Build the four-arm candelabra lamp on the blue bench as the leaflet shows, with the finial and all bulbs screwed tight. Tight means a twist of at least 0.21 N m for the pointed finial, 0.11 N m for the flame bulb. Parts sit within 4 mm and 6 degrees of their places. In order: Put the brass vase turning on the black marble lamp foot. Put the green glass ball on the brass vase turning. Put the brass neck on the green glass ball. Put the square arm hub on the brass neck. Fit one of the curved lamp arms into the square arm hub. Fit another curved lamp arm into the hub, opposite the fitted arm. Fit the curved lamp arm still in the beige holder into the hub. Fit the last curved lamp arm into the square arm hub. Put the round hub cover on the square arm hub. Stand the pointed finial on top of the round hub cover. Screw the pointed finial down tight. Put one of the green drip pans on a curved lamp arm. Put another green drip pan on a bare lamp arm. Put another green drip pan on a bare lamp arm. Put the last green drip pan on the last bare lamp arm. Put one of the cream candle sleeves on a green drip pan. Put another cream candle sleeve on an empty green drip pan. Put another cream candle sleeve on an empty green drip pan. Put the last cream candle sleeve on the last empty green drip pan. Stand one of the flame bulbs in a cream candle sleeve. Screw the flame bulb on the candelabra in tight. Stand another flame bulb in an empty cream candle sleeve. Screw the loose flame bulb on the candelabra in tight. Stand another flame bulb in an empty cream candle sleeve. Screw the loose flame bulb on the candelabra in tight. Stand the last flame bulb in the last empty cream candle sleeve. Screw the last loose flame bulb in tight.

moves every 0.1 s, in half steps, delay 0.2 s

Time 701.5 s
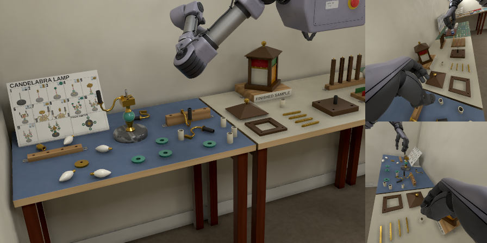C523 R648615744485594471406495533000t515541624i521552625m505549625r488541560l473539555e728599693 L529615696531595490455505411039t515480625i523426625m505426626r489460566l473463559e508599603

L505604488516508529500
L503600488516508529500
L503602488516508531500
Rt500503499 L505602488516508531500
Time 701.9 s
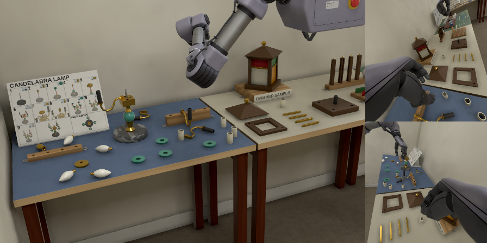C523 R648615744485594471406495533000t515541624i521552625m505549625r488541560l473539555e728599693 L529634694513599499450506414039t515480625i523426625m505426626r489460566l473463559e522610598

L505602488516506529500
L503600488516506529500
L501604488516508531500
L503604488516508531500
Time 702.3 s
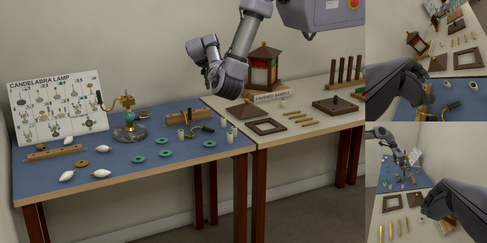C523 R648615744485594471406495533000t515541624i521552625m505549625r488541560l473539555e728599693 L529655692493599510445505417039t515480625i523426625m505426626r489460566l473463559e544620593

L501604488518508531500
L501602490518508531500
L499604492518506531500
L500594496516506527500
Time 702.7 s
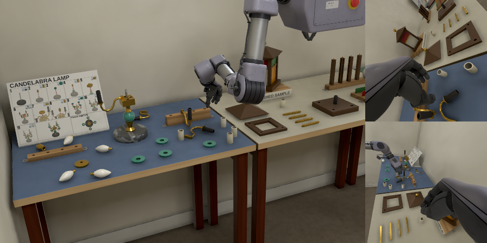C523 R648615744485594471406495533000t515541624i521552625m505549625r488541560l473539555e728599693 L529677690473593523439502421039t515480625i523426625m505426626r489460566l473463559e561623590

L498560498510504519500
hold
hold
hold
